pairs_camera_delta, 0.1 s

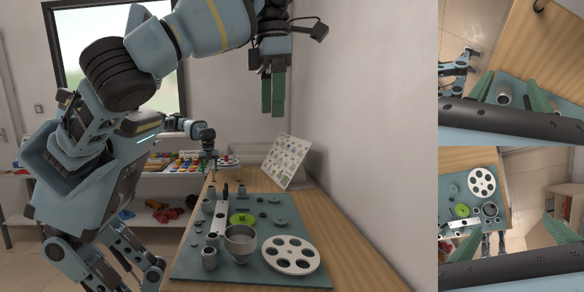R 105 -74 435, 5 98 21, -5 21 -98, 110. L -54 141 1233, 4 98 21, 99 -6 10, 61. Base. Camera 517, -4 -98 -21

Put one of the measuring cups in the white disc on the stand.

R: position x=+0 y=+0 z=+0 | L: position x=+5 y=+22 z=-49 rotation rx=-0.3 ry=+0.1 rz=-0.1
